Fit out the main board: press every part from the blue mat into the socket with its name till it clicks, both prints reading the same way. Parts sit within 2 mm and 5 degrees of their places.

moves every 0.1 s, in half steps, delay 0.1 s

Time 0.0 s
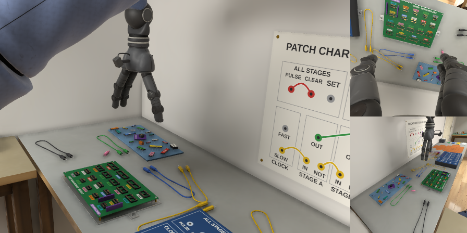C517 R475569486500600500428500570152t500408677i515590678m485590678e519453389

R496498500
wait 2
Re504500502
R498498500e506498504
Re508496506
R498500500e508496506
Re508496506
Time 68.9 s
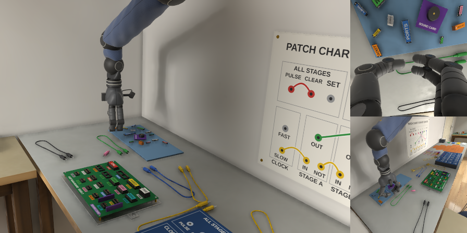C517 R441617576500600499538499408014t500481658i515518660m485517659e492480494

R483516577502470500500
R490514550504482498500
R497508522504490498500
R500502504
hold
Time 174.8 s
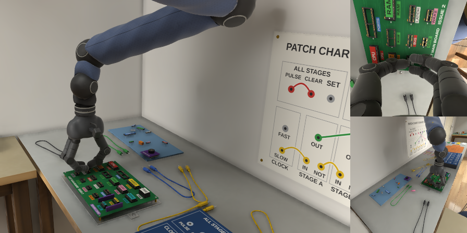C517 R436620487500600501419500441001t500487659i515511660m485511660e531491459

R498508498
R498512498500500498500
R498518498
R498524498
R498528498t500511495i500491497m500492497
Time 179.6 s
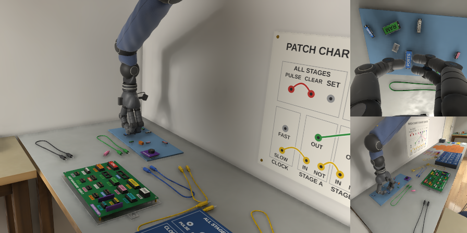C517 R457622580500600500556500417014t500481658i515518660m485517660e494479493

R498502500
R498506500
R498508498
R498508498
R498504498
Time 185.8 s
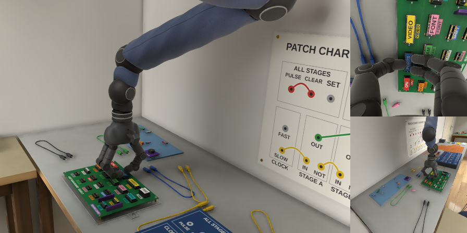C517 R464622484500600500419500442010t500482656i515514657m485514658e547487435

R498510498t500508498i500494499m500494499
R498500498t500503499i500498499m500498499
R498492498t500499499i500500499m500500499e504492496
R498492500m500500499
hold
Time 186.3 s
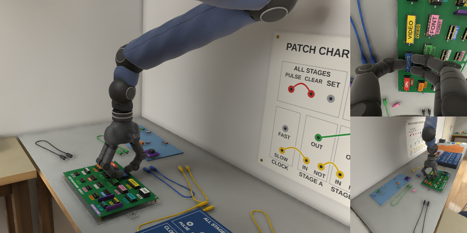C517 R464621484500600500419500442010t500483657i515515658m485515658e547487435

R498494498t500501500
Rm500499500
Rt500500501m500500501
R496498498i500501501m500502501
R496496498t500498502i500502502m500502501
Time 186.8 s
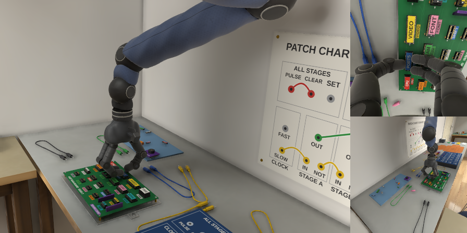C517 R464621484500600500419500442010t500483656i515515657m485515658e547486435

R498490498m500502501
R498484508500502500500i500502502
R495482526500506500500m500501501
R494482554500514500500t500501501i500500501m500500501
R493482586500522500500e476494545
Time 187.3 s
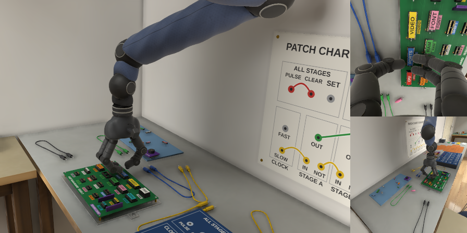C517 R464618488500600500417500445014t500481658i515517660m485517660e547485436

R492484606500526500500e468492559
R492486616500528500500e462494565
R492486618500530498500
R492488618502530498500
R492492614502530500500
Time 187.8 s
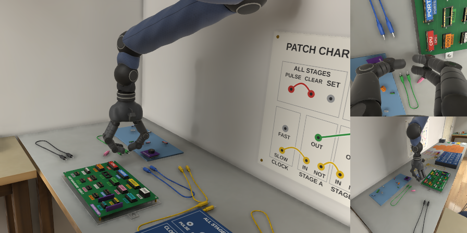C517 R462615517500600499405500468012t500482659i515517660m485517660e538483452

R494494616502530500500e450506562
R494496618502530498500e444504566
R492496620502530498500e438508568
R490500618502530498500
R492502616502530498500
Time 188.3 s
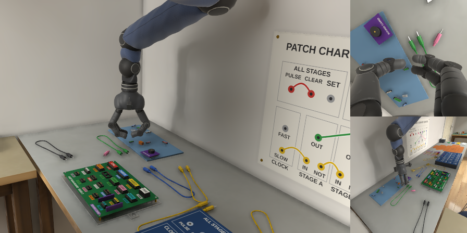C517 R461614550500600499400500496012t500482659i515517660m485517660e523485470

R494504616502530498500
R494506616502528500500
R492508616502528498500e404520565
R492510616504530498500e392522570
R492510610504528498500e384526566
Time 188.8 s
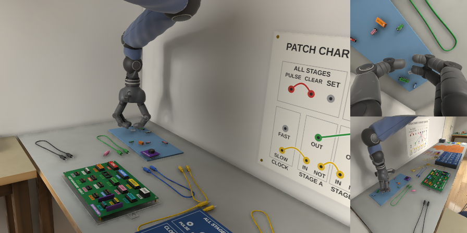C517 R459616582499600499403500523012t500482659i515517660m485517660e501490487

R495514594502524498500e376526560
R495514584502522496500e366518555
R496512566504516496500e376522548
R496510550504512498500
R499506524
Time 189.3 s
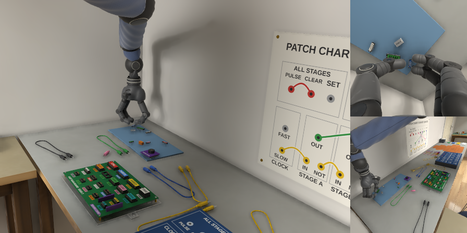C517 R457621605499600499409500542012t500482659i515517660m485517660e469494503

hold
hold
hold
R498498494500500498500
R496498496
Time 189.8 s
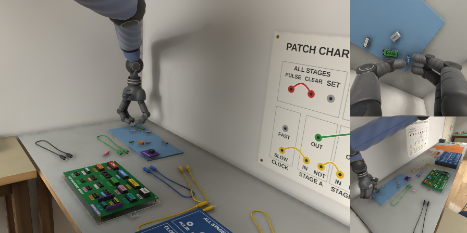C517 R458622607499600500410500544012t500482659i515517660m485517660e463496504

R496500496
R496504494
R498506492
R498508494
R500506494
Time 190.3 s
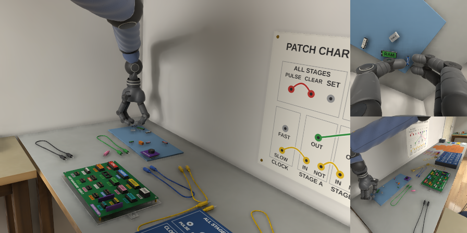C517 R457623607500600500410500544012t500482659i515517660m485517660e461498505

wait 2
R496496494
Rt500503500i500497500m500497500
Rt500505500i500495500m500495500
Ri500495500m500495500
Rt500504500i500495500m500495500
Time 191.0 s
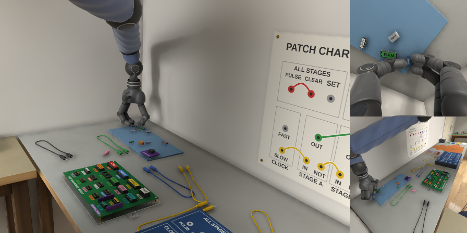C517 R457624607500600500410500544008t500484659i515515660m485515660e460499505

Rt500504500i500495500m500495500
Rt500504500i500495500m500495500
Rt500501499i500499499m500498499
Rt500503496i500497497m500497497
Rt500505495i500496496m500496496
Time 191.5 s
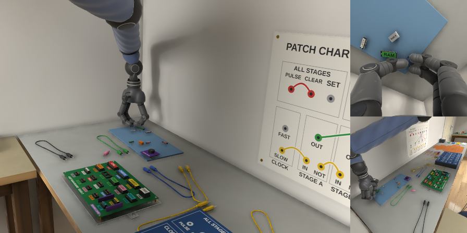C517 R457624607500600500410500544001t500487660i515511661m485511662e460498505

hold
Rt500506497i500495498m500495498
hold
hold
R498486494t500507496i500494497m500494497
R498476492502498500500t500509494i500492496m500492495
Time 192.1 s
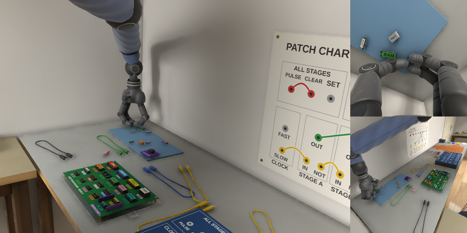C517 R457624607500600500410500544001t500487659i515511660m485511661e460499505

R499474476500496500500t500510494
R500480456500492500500
R496484436500488500500
R497484422500484500500
R495482412498482500500e587478459
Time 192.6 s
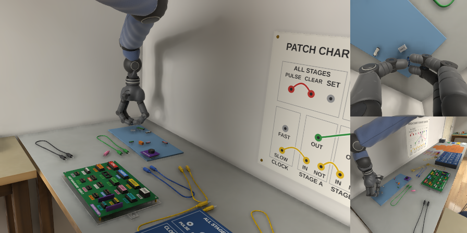C517 R457619597501600501407501537001t500487659i515511660m485511661e479493499

R498484396498480502500e594478451
R496484382498476502500e596482443
R498486378498474502500e588486443
R496486380498474502500e580486441
R496490378498476502500e574490440
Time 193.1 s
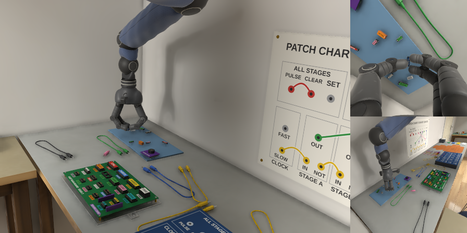C517 R457616568501600501401501517001t500487659i515511660m485511661e506486484

R498490378496476500500e564494444
R498494376496474500500e560492444
R496494378498474502500e556494444
R496494378498476502500e554494442
R498496380498476500500
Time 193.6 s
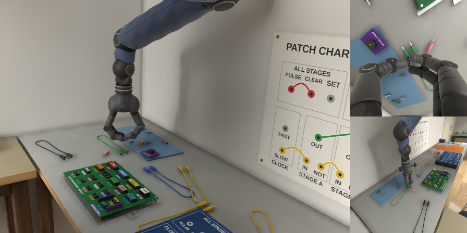C517 R457614536500600502400500494001t500487659i515511660m485511661e526482467

R498498380498474500500
R498500380496474500500
R496500380496476500500e540500445
R496502380498476500500e538496445
R496502380498476500500
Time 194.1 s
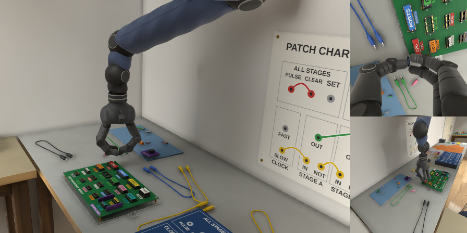C517 R457614503501600501404501471001t500487659i515511660m485511661e538482452

R498504380498476500500
R498506378498476500500
R498508380498476502500e532510435
R496508386498476500500e530510441
R495510398498478500500e524512447
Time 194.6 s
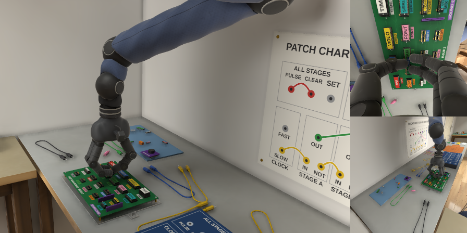C517 R457616471500600501413501450001t500487659i515511660m485511661e547483436

R497512424498484500500e519512457
R498512456500492500500e511510470
R499506480
hold
hold
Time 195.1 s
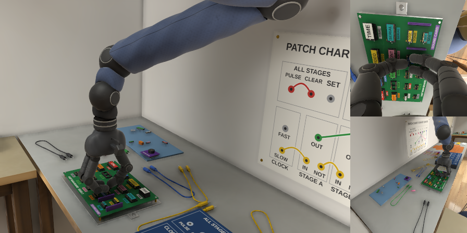C517 R457619457500600501419501442001t500487659i515511660m485511661e551486428

R496500500
R496504500
R498506498
R498508498
R498510500
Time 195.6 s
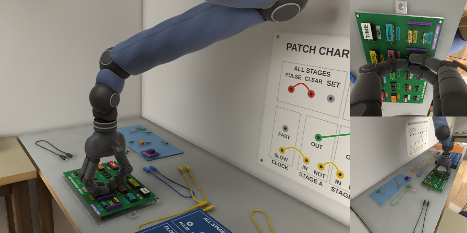C517 R457620457500600501419501442001t500487659i515511660m485511661e550487428

R498512498
R498518498
R498524498
R498530498
R498532498
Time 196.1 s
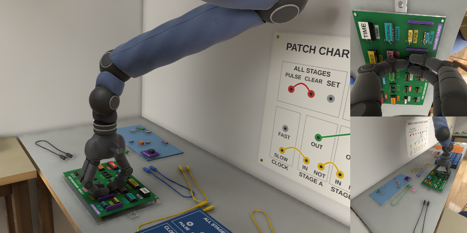C517 R457622457500600501419501442002t500486657i515511658m485511659e550488428

R498532498
hold
R498520498
R498510498t500508498i500493498m500493498
R498500498498500502500t500503499i500497499m500497499
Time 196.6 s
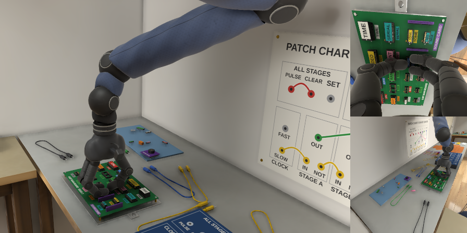C517 R457622457501600501419501442002t500487656i515511658m485511659e550488428

R498492498t500499499i500500499m500500499
R498490498t500497499i500502499m500502499
R496492498
Rt500498500
Rt500499501i500503501m500503501
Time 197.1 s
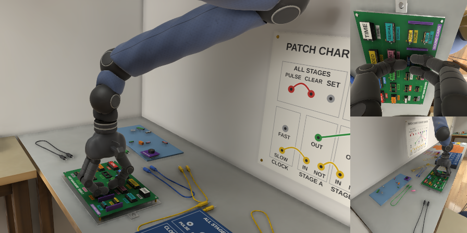C517 R457621457500600501419500442006t500484656i515513658m485513658e551488428

Rt500498502
R498494498i500503501m500503501
R498488502i500502501m500502501
R499484516500498500500t500499501e500484504
R503480538t500498501i500502501m500502501
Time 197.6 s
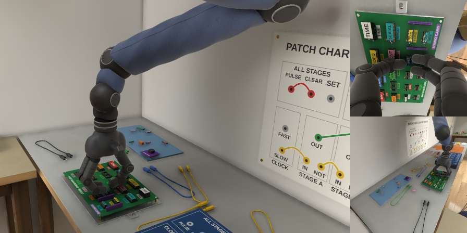C517 R457619458500600501419500441011t500482658i515516659m485516659e551487427

R508478568500496498500
R513478594500494498500
R516482613500494498500e483478541
R516484617500494498500e480480545
R516486617502494498500e479486543
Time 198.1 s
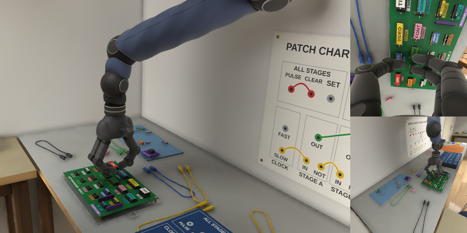C517 R461615481501600500422501438014t500481659i515518660m485518660e547482436

R516490615502494498500e476486545
R516494617502494498500e472488549
R516498617502494498500e468496551
R516500617502494498500e468500549
R516502617504494498500e464502551
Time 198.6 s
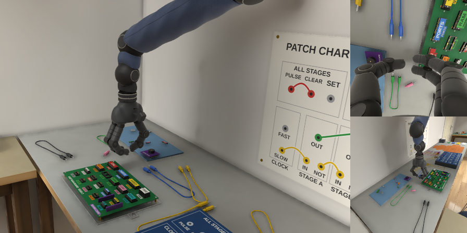C517 R465614513501600500425501433014t500481659i515518660m485518660e540478450

R516506615504494498500e460504553
R516510615502494498500e456508555
R514512611502494498500e450512558
R513516602504496498500e452514552
R509516578504496498500
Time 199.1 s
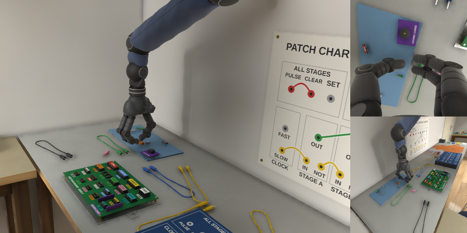C517 R470617544502600501429502429014t500481659i515518660m485518660e528479466

R506516550
R503510522
hold
hold
hold
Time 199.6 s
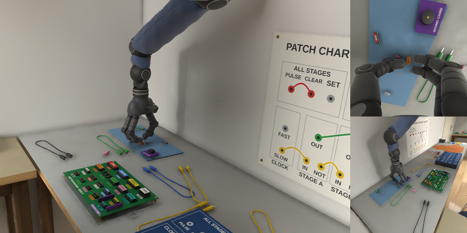C517 R471620554502600502430503428014t500481659i515518660m485518660e521481472

R496502498
R496506500
R498508500
R498508498
R498508498
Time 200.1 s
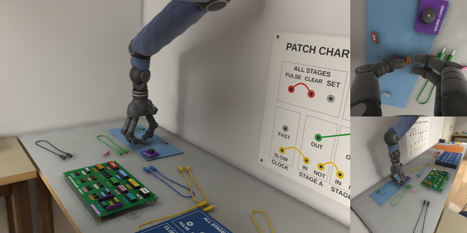C517 R471622554502600502430503428014t500481659i515518660m485518660e521482472

R498506498
R498502498
hold
Rt500505500i500496500m500496500
Rt500506500m500495500
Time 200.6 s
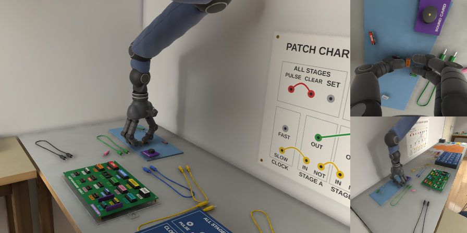C517 R471624554502600502430503428014t500481659i515518660m485518660e521484472

Ri500495500m500495500
Rt500504500i500495500m500495500
Rt500498500i500495500m500499500
Rt500500499i500500499m500499499
Rt500503497i500499498m500498498
